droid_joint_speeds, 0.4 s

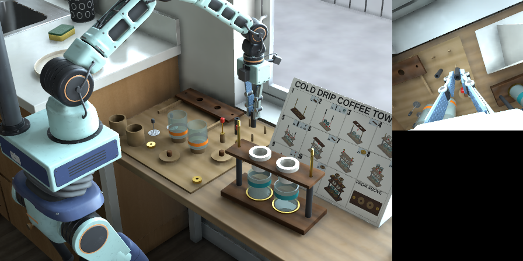R joints 4 53 -12 78 13 50 -14, 613 -122 867, 0 0 -100, -10 -100 0, 17. Torso joints 384. Base. Camera -690 -1292 1881, 57 63 -53, 73 -69 -4

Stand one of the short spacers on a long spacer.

[0.16, -0.35, -0.11, 0.12, 0.02, 0.25, -0.28, 0.94, 0.000, 0.000, 0.000, 0.000]
